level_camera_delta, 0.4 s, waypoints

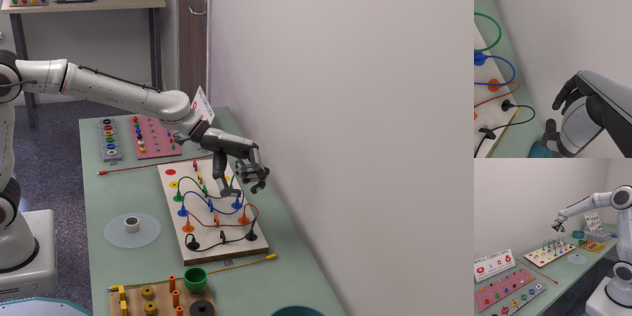R 60 837 1151, 29 71 -65, 94 -7 34, 11, tips 25 43 155, 25 90 156, 9 62 105, -14 57 94, -30 55 85. Base. Camera 1002, 2 53 85, 100 -4 0

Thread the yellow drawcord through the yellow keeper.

R504501495506511502496t500503499i500496499m500500499r500500499l500500499 B500500500
